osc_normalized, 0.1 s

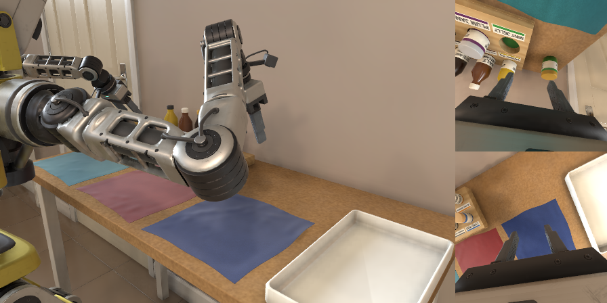R 313 -438 203, 32 -14 -94, -41 -91 0, 54. L 559 152 136, 63 -10 -77, 15 99 0, 70. Base. Camera -367 -769 426, 82 47 -33, 50 -87 0

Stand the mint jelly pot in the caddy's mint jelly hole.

[0.000, 0.000, 0.000, 0.000, 0.000, 0.000, 0.02, 0.067, 0.062, -0.041, -0.002, 0.000, 0.012, -0.27, 0.000, 0.000, 0.000]
